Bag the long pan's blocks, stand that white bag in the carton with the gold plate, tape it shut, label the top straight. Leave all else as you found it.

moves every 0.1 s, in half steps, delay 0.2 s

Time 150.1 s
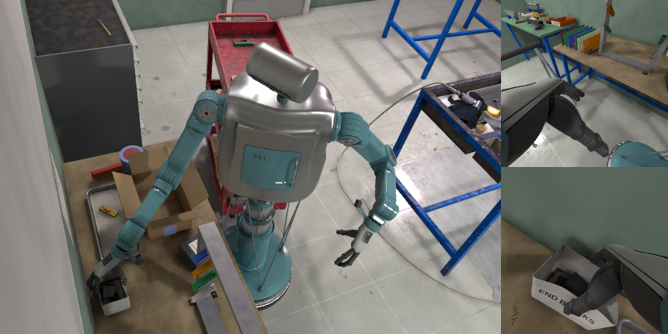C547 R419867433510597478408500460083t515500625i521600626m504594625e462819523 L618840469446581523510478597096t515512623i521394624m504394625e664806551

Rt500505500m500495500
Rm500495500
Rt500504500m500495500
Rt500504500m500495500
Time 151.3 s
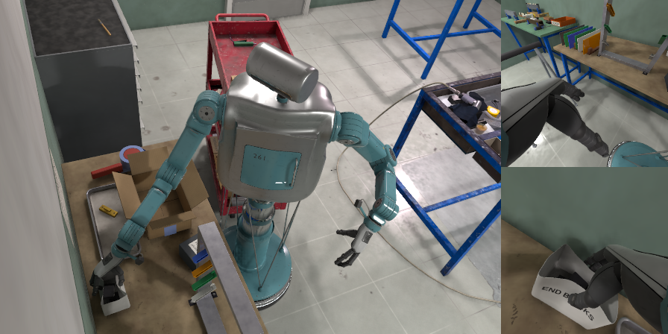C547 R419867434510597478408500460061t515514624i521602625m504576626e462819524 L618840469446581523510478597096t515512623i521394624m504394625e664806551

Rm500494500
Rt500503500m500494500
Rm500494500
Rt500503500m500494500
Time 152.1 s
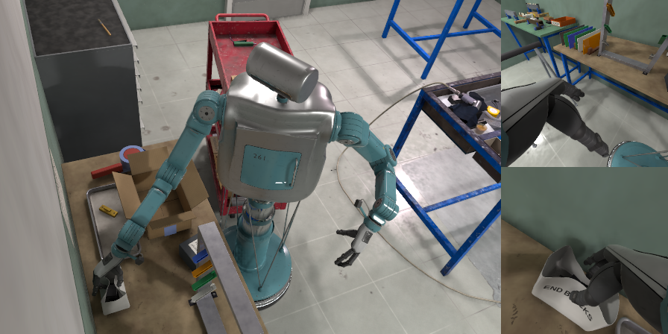C547 R419867434510597478408500460048t516519625i521602625m504562626e462819524 L618840469446581523510478597096t515512623i521394624m504394625e664806551

Rt500503500m500493499
Rt500504500m500494500
R500498500m500495500
R500488500t500504500m500494500
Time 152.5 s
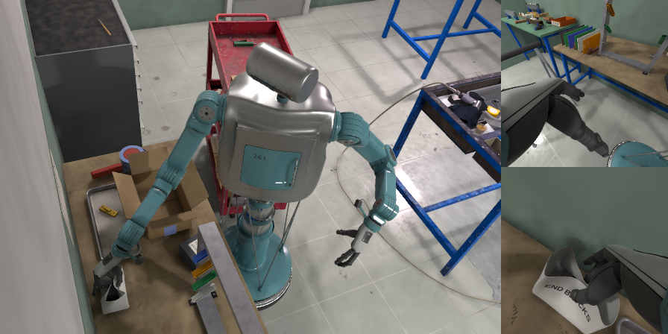C547 R419867434510597478408500460041t516522625i521602625m504554626e462819524 L618840469446581523510478597096t515512623i521394624m504394625e664806551

R500474500t499504500m500495499
R502462501t499505499
R502454504t500505499
R504442508t500504500
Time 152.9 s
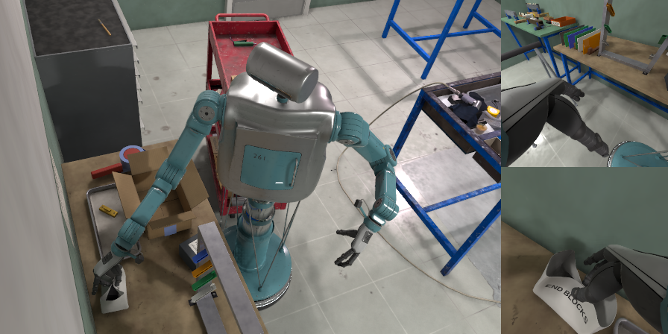C547 R419865434510597478408500460034t515526625i521602625m504548626e461819524 L618840469446581523510478597096t515512623i521394624m504394625e664806551

R506436512
R506446512t500502500
R504462511t500503500
R504480505t500504500
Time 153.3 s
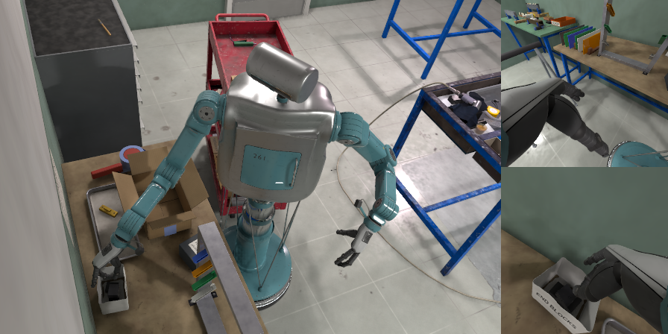C547 R420853435509597477408500460029t515531624i521602625m504547625e460819525 L618840469446581524510478597096t515512623i521394624m504394625e664806551

Rm500504500
Rt500503500
Rt500503500
Rt500503500
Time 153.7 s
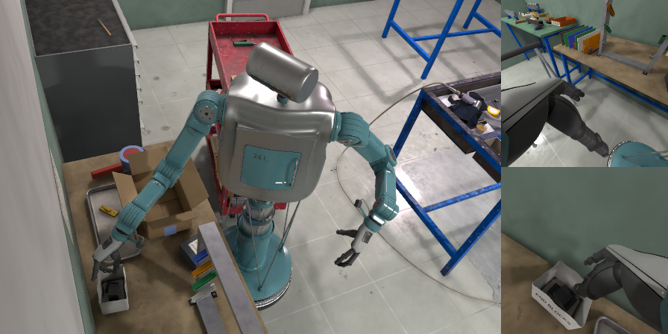C547 R421847437510597478408500460025t515535624i521602625m504547625e459819526 L618840469446581523510478597096t515512623i521394624m504394625e664806551

Rt500503500
Rt500503500
Rt500503500
Rt500503500
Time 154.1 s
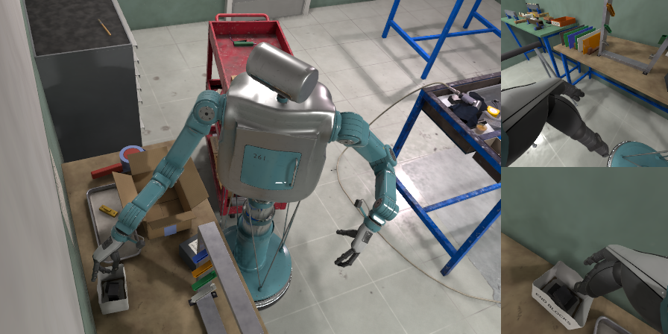C547 R421847437510597478408500460024t516538624i521602625m504550625e459819526 L618840469446581523510478597096t515512623i521394624m504394625e664806551

Rt499504500
Rt500510496i499493501m500497498
Rt499500500i500501500m499500500
Rt500500501i500499499
